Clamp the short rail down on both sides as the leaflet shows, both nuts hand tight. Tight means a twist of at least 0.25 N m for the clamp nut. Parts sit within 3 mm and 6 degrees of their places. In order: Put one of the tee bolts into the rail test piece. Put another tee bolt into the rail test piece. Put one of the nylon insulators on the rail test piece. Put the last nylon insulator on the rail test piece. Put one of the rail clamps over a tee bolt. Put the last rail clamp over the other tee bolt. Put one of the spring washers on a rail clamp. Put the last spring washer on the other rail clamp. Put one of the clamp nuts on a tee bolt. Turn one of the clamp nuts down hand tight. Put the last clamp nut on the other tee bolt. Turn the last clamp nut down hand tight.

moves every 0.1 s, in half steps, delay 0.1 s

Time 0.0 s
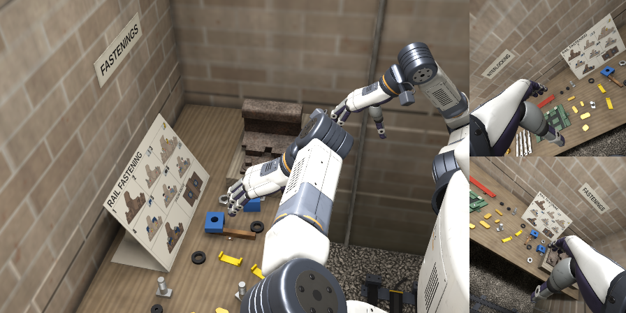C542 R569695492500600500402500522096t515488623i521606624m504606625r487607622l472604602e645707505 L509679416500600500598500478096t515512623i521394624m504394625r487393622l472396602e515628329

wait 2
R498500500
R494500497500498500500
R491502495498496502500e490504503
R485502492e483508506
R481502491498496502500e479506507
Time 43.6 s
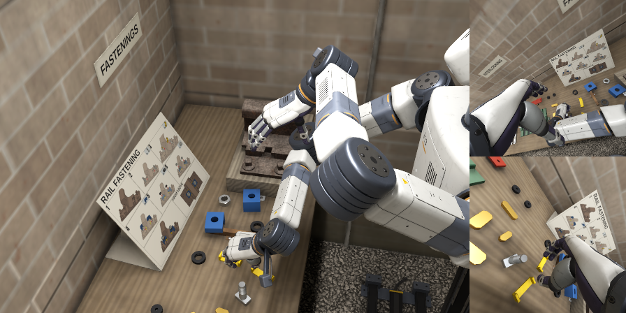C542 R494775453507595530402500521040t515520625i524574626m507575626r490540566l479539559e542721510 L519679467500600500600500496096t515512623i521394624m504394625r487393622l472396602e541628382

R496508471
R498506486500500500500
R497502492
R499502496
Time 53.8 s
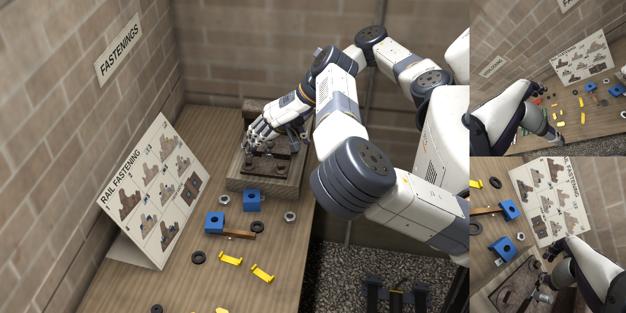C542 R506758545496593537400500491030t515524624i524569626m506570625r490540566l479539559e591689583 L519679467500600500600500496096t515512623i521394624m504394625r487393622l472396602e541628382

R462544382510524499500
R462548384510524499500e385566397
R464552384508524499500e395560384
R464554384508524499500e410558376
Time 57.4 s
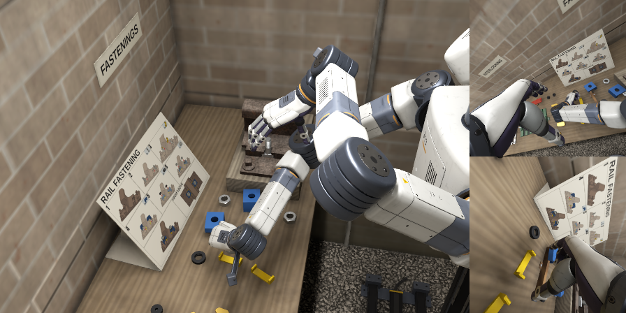C542 R483788478521585549408500539066t515492624i515603625m506544574r490540566l479540559e542721510 L519679467500600500600500496096t515512623i521394624m504394625r487393622l472396602e541628382

R500534500t500504501i500494501
R500536500t500501500i500496500
R500536500500500502500
R500532500t500511500i500489500
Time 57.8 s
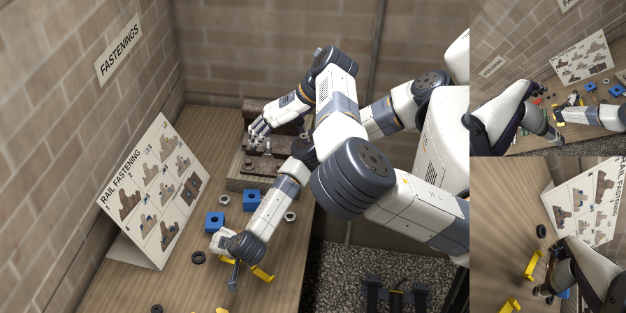C542 R483795478521585549408500539058t515497624i515597625m506544574r490540566l479540559e544724507 L519679467500600500600500496096t515512623i521394624m504394625r487393622l472396602e541628382

R500526500t500505501i500495501
R500516500t500511501i500489501m500500498r500500498l500500499
Rt500503500i500496500m500499500r499500500l500500501
Rt500501499i500499499m500500501
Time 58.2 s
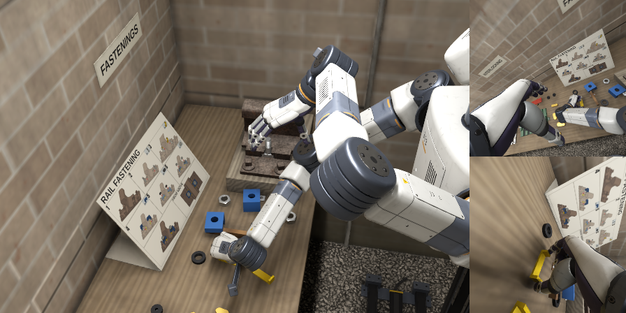C542 R483799478520585549408500539045t515505625i515588626m506544573r490540565l479540559e545726505 L519679467500600500600500496096t515512623i521394624m504394625r487393622l472396602e541628382

Rt500503500i500497500m500500501r500499500l500499500
R500500500t501512500i501488500m500500497r500500497l500500497
Rt501520499i501480499l501500497
Rt501519499m500500497r500500497l501501497
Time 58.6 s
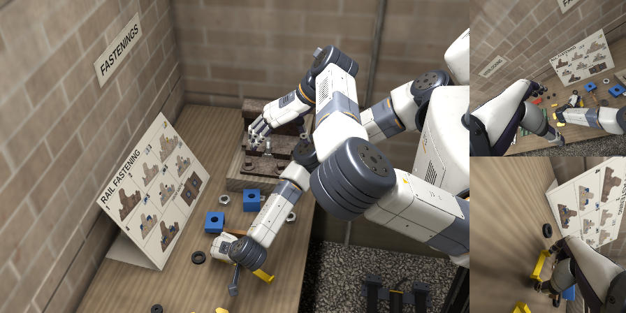C542 R483799478520585549408500539044t515506625i515586626m506544572r490540564l478539558e545726505 L519679467500600500600500496096t515512623i521394624m504394625r487393622l472396602e541628382

Rt501523498i502478498m500500497r500500497l501501498
Ri502478498m500500497l501500498
Rm500500497r500500497l500500498
Rt501522498m500500497l500500498
R500498502t501521498m500500497r500501497l500500498
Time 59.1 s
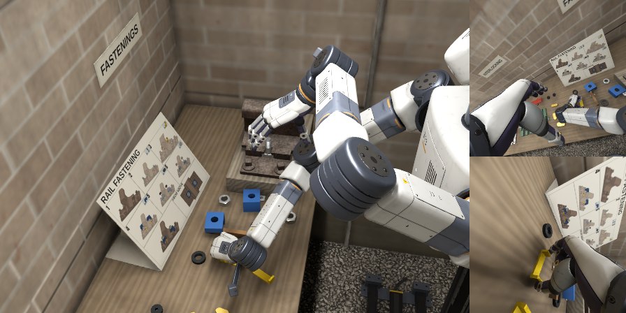C542 R483799478520585549408500539043t515507625i516586626m506544567r490540560l479540554e545726505 L519679467500600500600500496096t515512623i521394624m504394625r487393622l472396602e541628382

R505482511
R509462525i501479498m500501497r500501498l500501498e491482547
R515442553502498498500e493472582
R523432578502496498500e499468607
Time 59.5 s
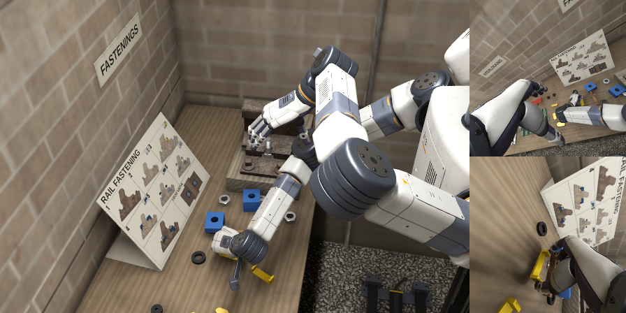C542 R484794481520585549408499538043t515507625i515586626m506544564r490541557l478541552e545725509 L519679467500600500600500496096t515512623i521394624m504394625r487393622l472396602e541628382

R529430595502494498500t501519498i501480498r500501499l500501499
R532430601502494498500
R534434604502496498500t501519499r500502499
R534436604502496498500t500518499i501483499e535456610
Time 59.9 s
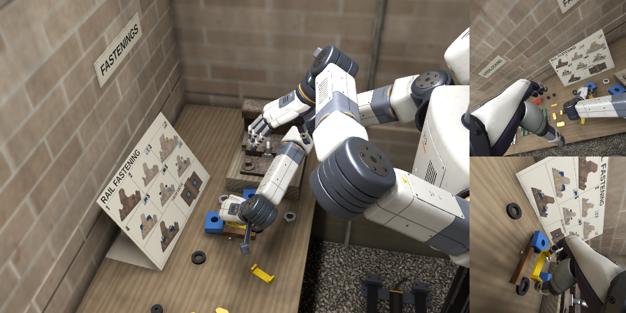C542 R490780501518584551406499535044t515506624i515586625m506545563r490542556l478542551e547718533 L519679467500600500600500496096t515512623i521394624m504394625r487393622l472396602e541628382

R534438606504496499500t500515499i501485499e542450607
R534438606505494497500t500514500i501487500e549450600
R533442608503494496500e557448595
R533442608502496498500t501513500i501488500
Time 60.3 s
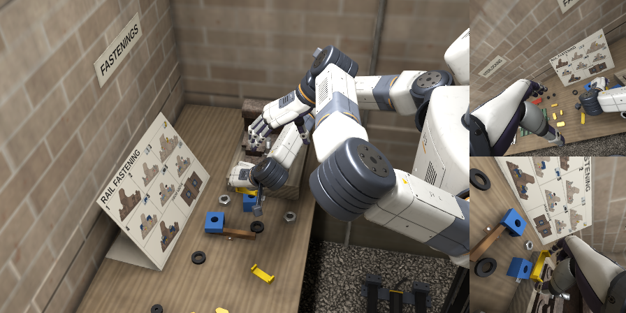C542 R498767523517583554405500531044t515506624i515586626m506545563r490543556l478542550e556708555 L519679467500600500600500496096t515512623i521394624m504394625r487393622l472396602e541628382

R535444608502496498500t501517499i501483499
R535448608504494499500t501521498i502479498
R535460614504494499500t501522498i502478498
R537474614502494498500
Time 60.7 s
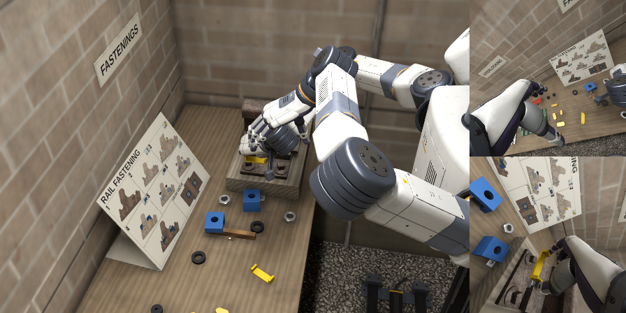C542 R505755545515581556404500527043t515507625i515586626m506545563r490543556l478542550e571698572 L519679467500600500600500496096t515512623i521394624m504394625r487393622l472396602e541628382

R537490614502496498500t501520498i501479498
R534502606504496499500i501480498
R528512589502496500500t501519499i501481499
R521516568502496500500t501518499i501482499
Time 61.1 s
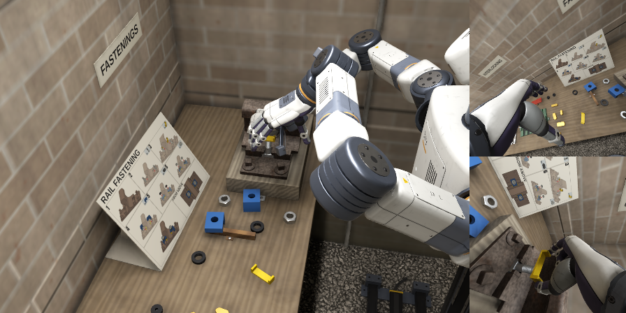C542 R512754566514580558403500524043t515507624i515586626m506545563r490543556l478542550e590690583 L519679467500600500600500496096t515512623i521394624m504394625r487393622l472396602e541628382

R514514542t501517499i501483499
R509510525
R504506515500498500500t501516499i501484499
R503504508
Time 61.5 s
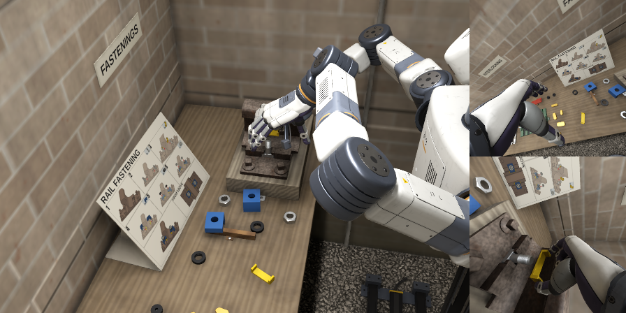C542 R515756576513580559402500522044t515507624i515586626m506545563r490543556l478542550e598688585 L519679467500600500600500496096t515512623i521394624m504394625r487393622l472396602e541628382

R501502504
hold
hold
hold
R499516504
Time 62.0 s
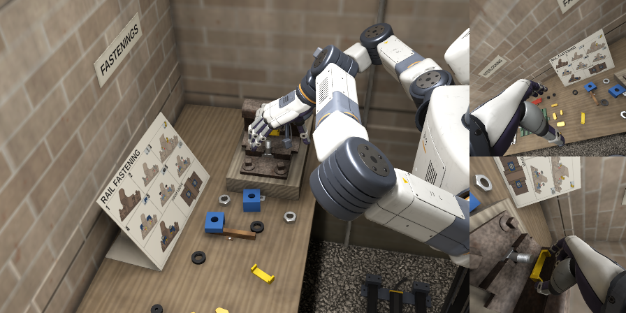C542 R516757577513580559402500521044t515507624i515586626m506545563r490543556l478542550e599687585 L519679467500600500600500496096t515512623i521394624m504394625r487393622l472396602e541628382

R501532506500500502500
R503542508
R503544510498500502500e496502499
R501540508
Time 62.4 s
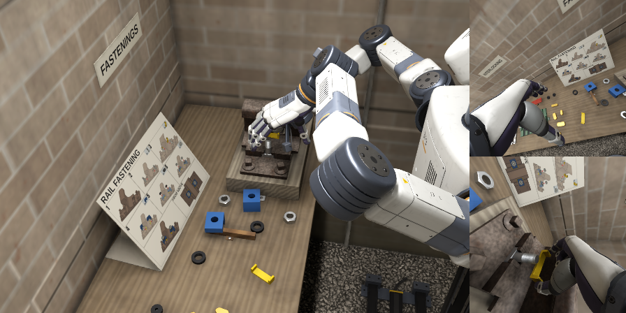C542 R516762578512580559402499522044t515507624i515586626m506545563r490543556l478542550e599689585 L519679467500600500600500496096t515512623i521394624m504394625r487393622l472396602e541628382

R499534506498498502500
R502532502498498502500
R501526504496500501500t500516499
R501522504492500501500
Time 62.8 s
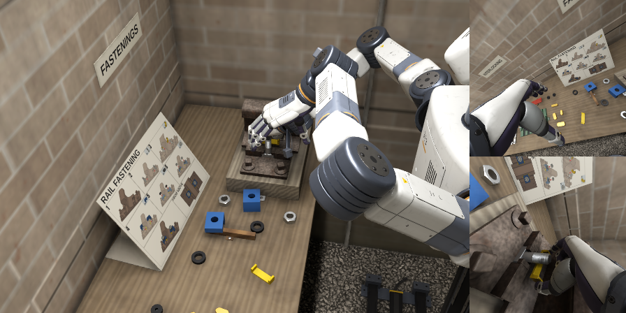C542 R516770580511581558402499521044t515507624i515586626m506545563r490543556l478542550e597690585 L519679467500600500600500496096t515512623i521394624m504394625r487393622l472396602e541628382

R502516502490500503500
R502510502492500503500
R500506500494500501500t500512500i501488500
R500504500496500499500t500504500i500496500
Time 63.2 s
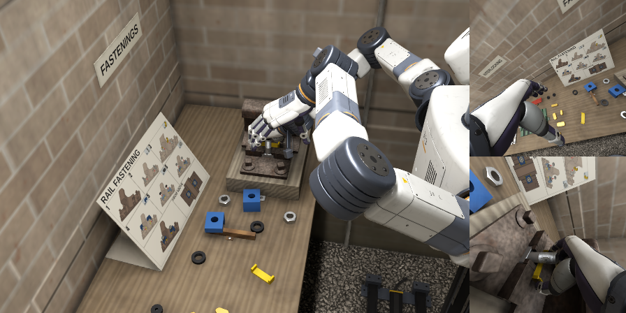C542 R516774580510584553402498521044t515507624i515586626m506545563r490543556l478542550e598690585 L519679467500600500600500496096t515512623i521394624m504394625r487393622l472396602e541628382

Rt500499500i500501500
Rt500497500i500503500
Rt500495500i500505500
Rt501494500i501507500m500499505r500498504l500498504
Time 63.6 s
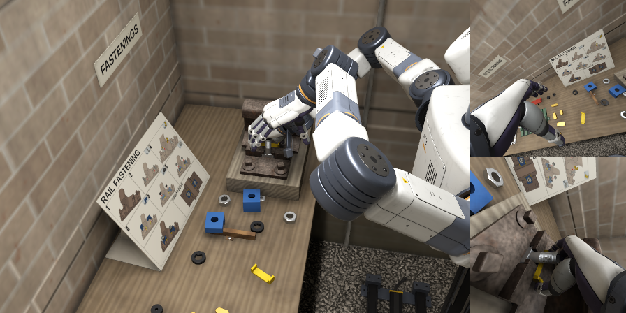C542 R516774580510585551402499521048t514504624i515589626m506545563r490543556l478542550e598690585 L519679467500600500600500496096t515512623i521394624m504394625r487393622l472396602e541628382

Rt501496500i501504500m500498507r500499504l500499503
Ri500502500m500499507r500498507l501498505
Rm500500506l501499503
Rr499500503
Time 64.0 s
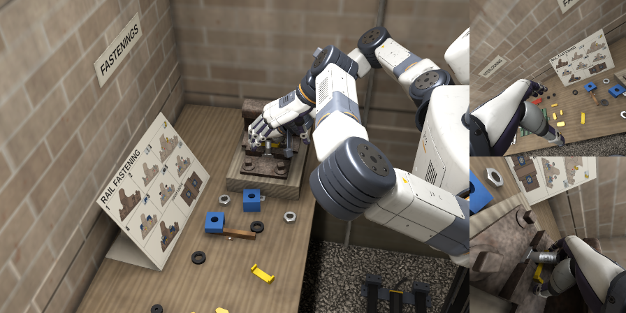C542 R516774580510585551402499521054t515499624i515594626m506543570r490541562l478540555e598690585 L519679467500600500600500496096t515512623i521394624m504394625r487393622l472396602e541628382

Rm500501503r500500502l500500502
Rr500500502
Rl500500502
Rr500500501l500500502
R498492500504500501500
R498476498512500498500
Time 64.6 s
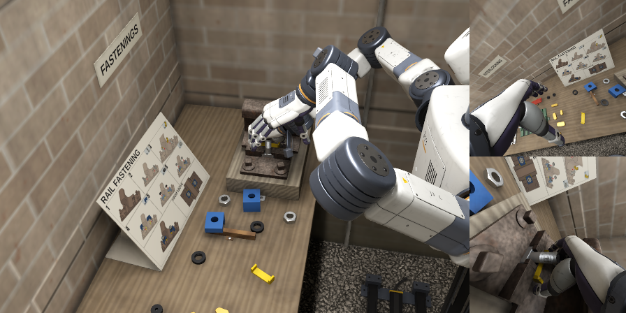C542 R516774580510585551402499521055t515499624i515595626m506544574r490541565l478539559e598690585 L519679467500600500600500496096t515512623i521394624m504394625r487393622l472396602e541628382

R497454492515500496500t500512500i500489500
R497432490510500497500
R498426488504502501500t500511500i500490500
R498438484t500510500i500490500
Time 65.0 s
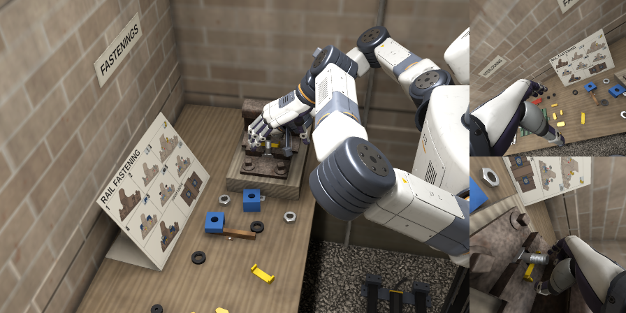C542 R516765579511581558402499521042t515508625i515586626m506544574r490541566l478539559e598689585 L519679467500600500600500496096t515512623i521394624m504394625r487393622l472396602e541628382

R497464467494504501500t500510500i500489500
R492488440488508502500t500509500i500488500
R486510411481510503500t500509500i500494500
R483524391477514505500t500508500i500493500e436526479
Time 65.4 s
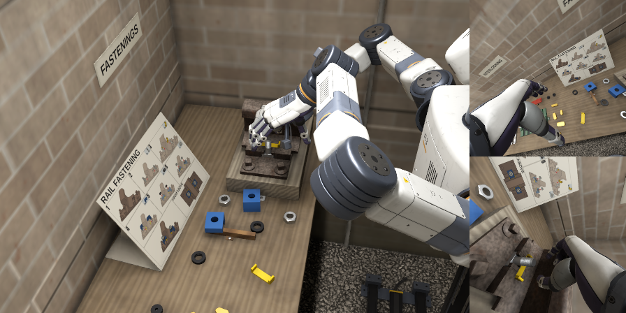C542 R515757572512583554403498524024t515520625i515573626m506544574r490541566l478539559e597688585 L519679467500600500600500496096t515512623i521394624m504394625r487393622l472396602e541628382

R484530381475516505500t500503499i501492498m500500499
R485530379477516507500t500502500i500497500m500499500
R487534379477516509500t500505499i500494499
R484534381477516509500t500501500i500501500m500500501
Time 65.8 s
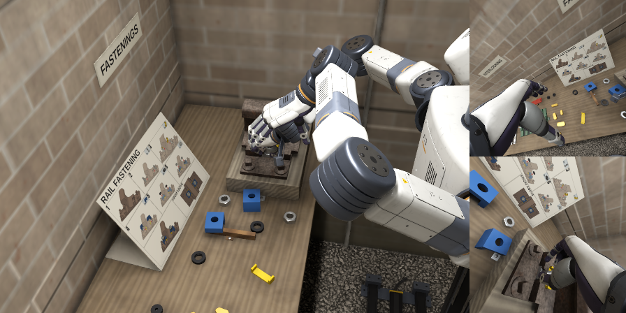C542 R512762551513591540405499533013t515526624i516565625m507544574r490541566l478539559e584695579 L519679467500600500600500496096t515512623i521394624m504394625r487393622l472396602e541628382

R485536379475514509500i500502500e438550449
R484536381476514511500e441548445
R486538381476516511500e446552440
R486538381476516511500e453556435
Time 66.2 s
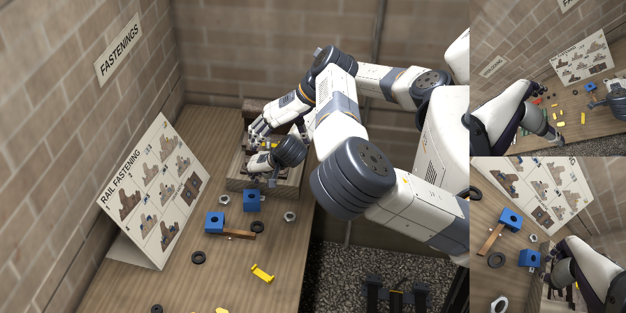C542 R508770522509597521410499544012t515527624i515566625m507544575r490541566l478539559e571705569 L519679467500600500600500496096t515512623i521394624m504394625r487393622l472396602e541628382

R486538381478514513500e457556429
R486538381478514513500e462556424
R488538381478514513500e468556423
R488536385478514513500e475554420
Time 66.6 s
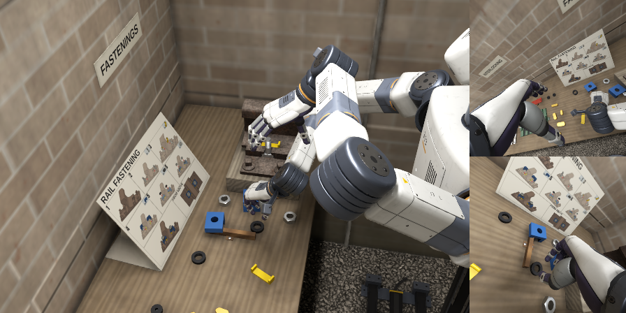C542 R504778496502600504416499554013t515527624i515566625m507544575r490541566l478539559e561717555 L519679467500600500600500496096t515512623i521394624m504394625r487393622l472396602e541628382

R488532399482514514500e482546427
R491526420486510510500e488536438
R496520443491508509500e494526455
R497512463493504505500
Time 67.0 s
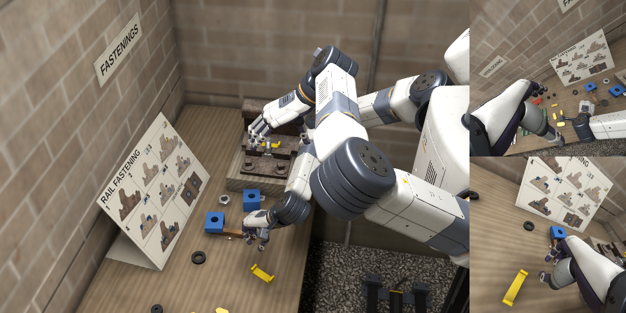C542 R501784477494600493421500561013t515527624i515566625m507544575r490541566l478539559e557727540 L519679467500600500600500496096t515512623i521394624m504394625r487393622l472396602e541628382

R497506477495502503500
R498504488
R499504494498502502500
R500502498
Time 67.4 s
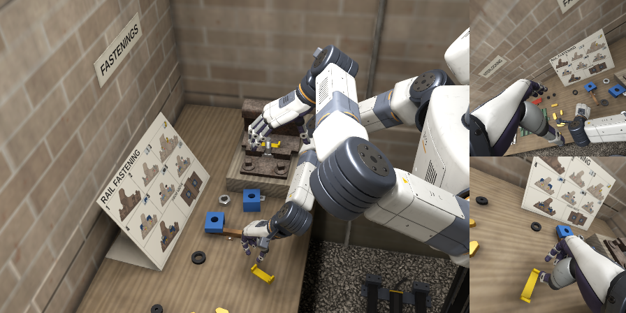C542 R501787469490599489423500563013t515527624i515566625m507544575r490541566l478539559e556729535 L519679467500600500600500496096t515512623i521394624m504394625r487393622l472396602e541628382

hold
hold
hold
R500520500
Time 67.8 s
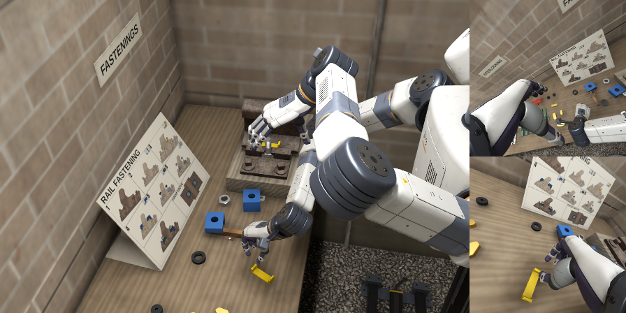C542 R501787469490599488423500564013t515527624i515566625m507544575r490541566l478539559e556729535 L519679467500600500600500496096t515512623i521394624m504394625r487393622l472396602e541628382

R500540502500498500500
R500550502
R500546500t500504500i500496500
R500538500e501508492
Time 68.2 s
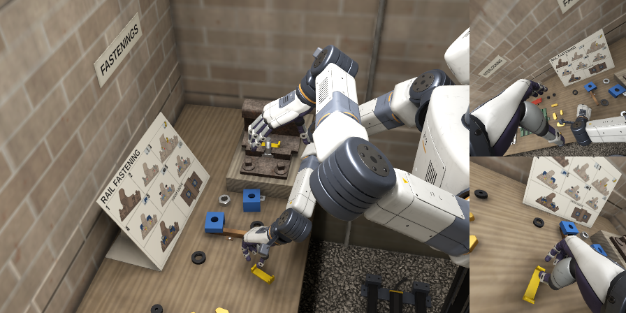C542 R500795469490599488423500563012t515527624i515566625m507544575r490541566l478539559e558732534 L519679467500600500600500496096t515512623i521394624m504394625r487393622l472396602e541628382

R500526500t500504500i500496500
R500514500t500504500i500495500
hold
Rt500504500i501495500
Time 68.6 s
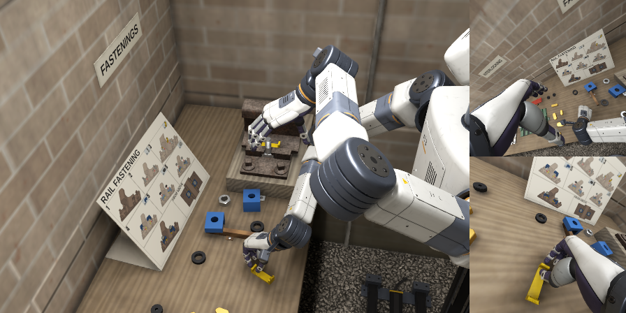C542 R500800469490599488423500563004t515533624i515560625m507544575r490541566l478539559e558733533 L519679467500600500600500496096t515512623i521394624m504394625r487393622l472396602e541628382

Rt500504500i501495500
Ri501495500
Rt499504500i500495500
Rt499500500i500498500
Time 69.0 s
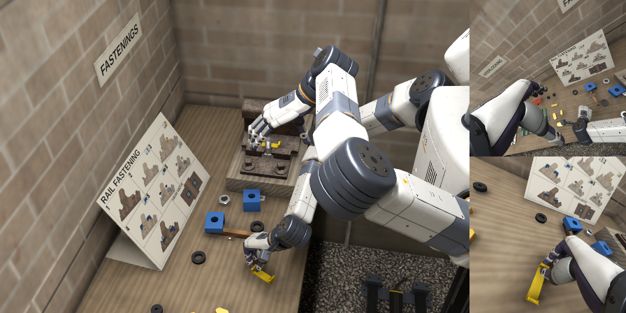C542 R501800469490599488423500563000t515536624i516555626m507544575r490541566l478539559e558733533 L519679467500600500600500496096t515512623i521394624m504394625r487393622l472396602e541628382

Rt501505498i501494497m500500499
Rt501511496i502489495m500500497r500500497l501500497
R499488504t502515495i502487495
R500468512i502488495m500500497r500500497
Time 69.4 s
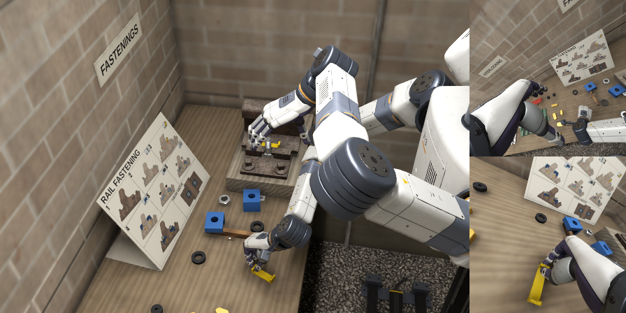C542 R501799469490599488423500563000t515537624i516553625m507544573r490541564l479539558e558733533 L519679467500600500600500496096t515512623i521394624m504394625r487393622l472396602e541628382

R501446535500498500500i502487495m500500497r500500497l501501498
R506428561500494500500m500500497l501501498
R506418586500492500500m500500497r500500497l500500498e517444593
R509418596500490498500m500500497r500500497l500500498e526434601
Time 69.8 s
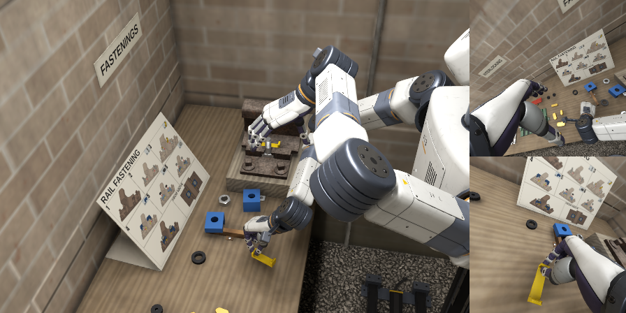C542 R501787478490599488421500561000t515538624i516554625m507544569r490541561l479540555e559729541 L519679467500600500600500496096t515512623i521394624m504394625r487393622l472396602e541628382

R508422602500490498500e539432600
R510428604500490500500m500500497r500501498l500501498e549432598
R509428606500490500500
R509430608500490500500m500500497r499501498
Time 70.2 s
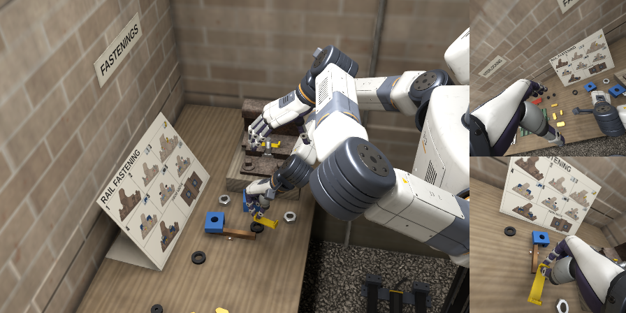C542 R503773496491599487417500556000t515538624i516553625m507544566r491541558l479540553e567715562 L519679467500600500600500496096t515512623i521394624m504394625r487393622l472396602e541628382

R507432608500490500500
R509434608500488500500m500501498r499501499l500501499
R509434610500488498500
R509436610500490498500
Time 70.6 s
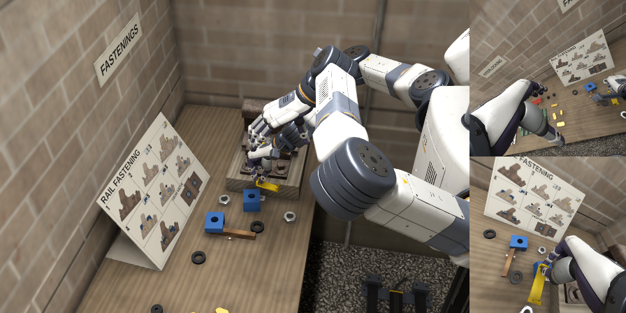C542 R506757521492599487413499549000t515538624i516553625m507545563r490542556l478542551e583700578 L519679467500600500600500496096t515512623i521394624m504394625r487393622l472396602e541628382

R509436610498490500500
R511438613498490500500
R508438614500490500500
R508442614500490500500
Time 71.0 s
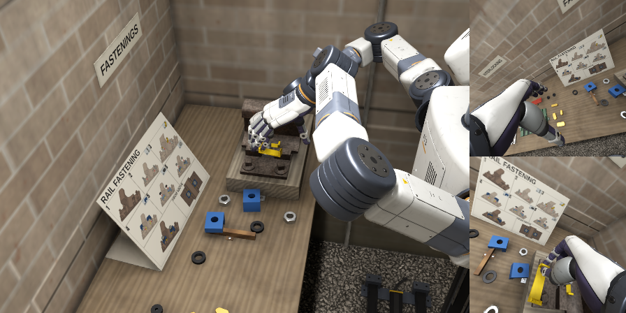C542 R508744545494599486409500542000t515538624i516553625m507545563r490542556l478542551e601686586 L519679467500600500600500496096t515512623i521394624m504394625r487393622l472396602e541628382

R510446615500488500500
R510450618500488500500
R509458620500488500500
R511468625500488500500
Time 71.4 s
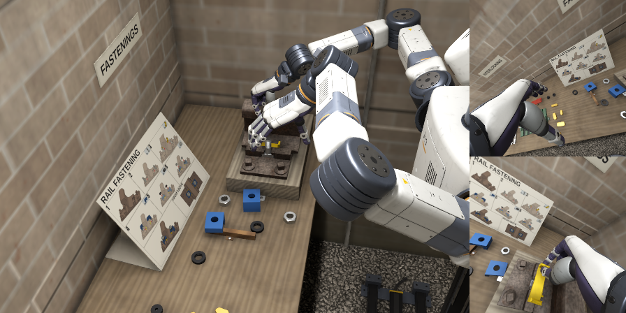C542 R510733569495599485406500535000t515538624i516553625m507545563r490542556l478542551e615677587 L519679467500600500600500496096t515512623i521394624m504394625r487393622l472396602e541628382

R511482625500488500500
R512498619500488500500
R509520608502490500500
R507542592502490500500
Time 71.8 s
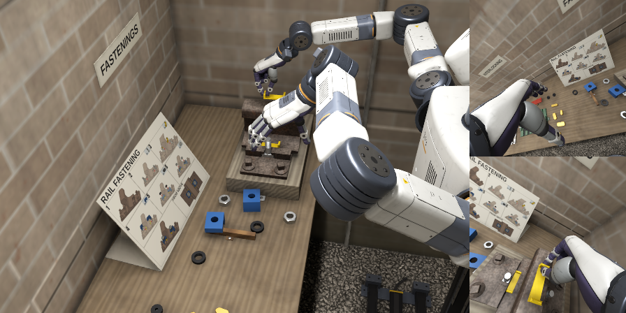C542 R513730594496599484404500527000t515538624i516553625m507545563r490542556l478542551e620674587 L519679467500600500600500496096t515512623i521394624m504394625r487393622l472396602e541628382

R504564571502492500500
R505584553500494500500
R503590535
R503580521
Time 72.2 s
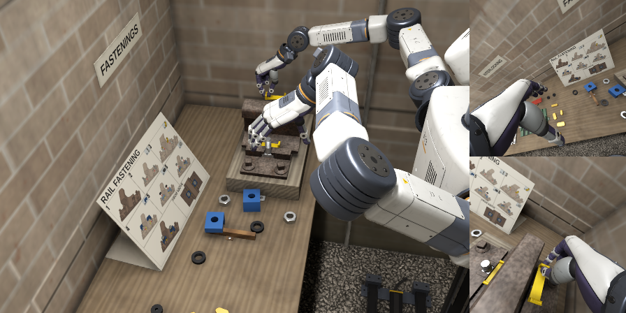C542 R514742607496599484403500523000t515538624i516553625m507545563r490542556l478542551e616676587 L519679467500600500600500496096t515512623i521394624m504394625r487393622l472396602e541628382

R501560508
R502538502
R502522498
R500512500
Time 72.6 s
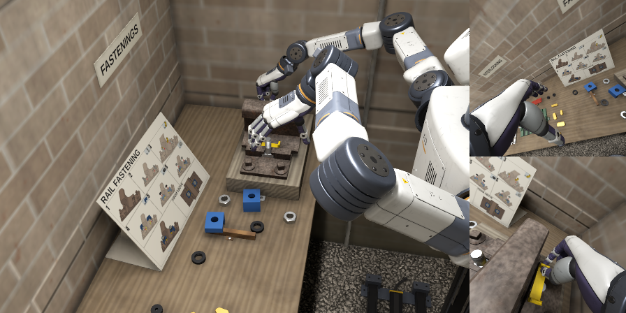C542 R515756610496599484403500522000t515538624i516553625m507545563r490542556l478542551e613680587 L519679467500600500600500496096t515512623i521394624m504394625r487393622l472396602e541628382

R500506500
hold
hold
hold
R499518496502502500500
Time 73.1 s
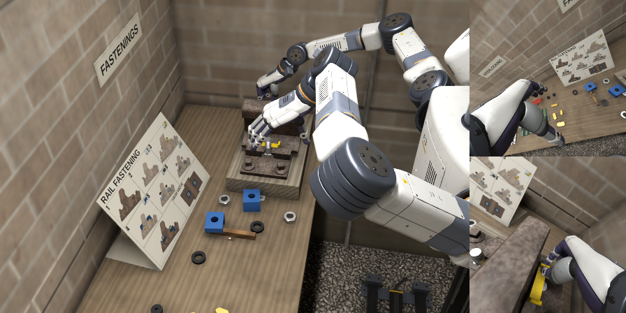C542 R515757610496599485403500522000t515538624i516553625m507545563r490542556l478542551e612680587 L519679467500600500600500496096t515512623i521394624m504394625r487393622l472396602e541628382

R497536492502506500500
R495548489500510500500
R497550492500510500500
R499546494
